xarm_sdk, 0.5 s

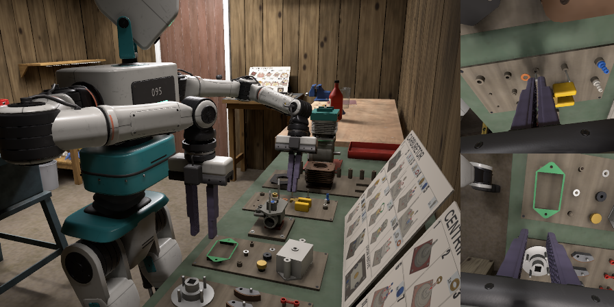R 385 -214 96, 0 0 -100, 100 3 0, 31. L 473 230 38, 2 -42 -91, 100 2 1, 4. Base. Camera 732 -863 480, -38 88 -28, 92 39 -3
right.set_servo_cartesian([384.8, -214.5, 95.6, -179.7, 0.1, 91.5])
right.set_gripper_position(205)
left.set_servo_cartesian([473.1, 229.6, 37.5, 179.5, 24.9, 91.2])
left.set_gripper_position(27)
base.move(0.0, 0.0, 0.0)

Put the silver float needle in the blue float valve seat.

right.set_servo_cartesian([384.8, -214.5, 95.8, -179.8, 0.0, 91.5])
left.set_servo_cartesian([473.0, 211.9, 135.4, 179.9, 24.8, 91.4])
left.set_gripper_position(1)
